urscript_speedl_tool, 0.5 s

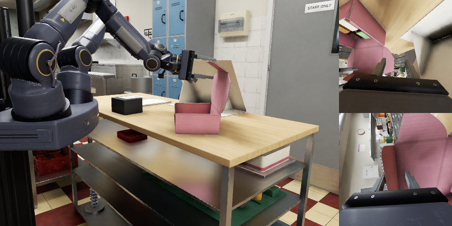R 160 31 983, 99 12 -4, -12 99 1, 54. L 111 92 1223, 73 58 -36, 44 0 90, 53. Base. Camera 1103, 0 20 98, 100 -1 0

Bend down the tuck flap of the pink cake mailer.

speedl(in_tool([0.000, 0.076, -0.011, -0.11, 0.00, 0.00]), a=5) # right
rq_move(132) # right
speedl(in_tool([0.000, 0.000, 0.000, 0.00, 0.00, 0.00]), a=5) # left
rq_move(131) # left
set_base([0.000, 0.000, 0.000])
